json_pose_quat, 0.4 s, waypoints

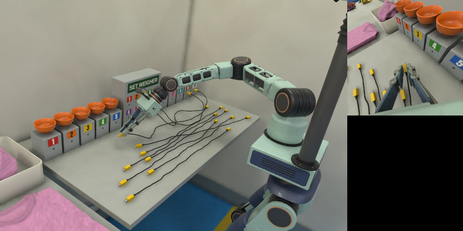R 619 255 901, 27 66 -70, 93 -38 -1, 13. Camera -142 1078 1518, 49 -76 -42, -81 -58 11
{"arm": {"position": [0.619, 0.255, 0.901], "rotation": [0.217, -0.767, -0.513, -0.319], "gripper": 0.013}}

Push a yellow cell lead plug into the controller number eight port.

{"arm": {"position": [0.627, 0.164, 0.913], "rotation": [0.143, -0.862, -0.335, -0.352], "gripper": 0.000}}
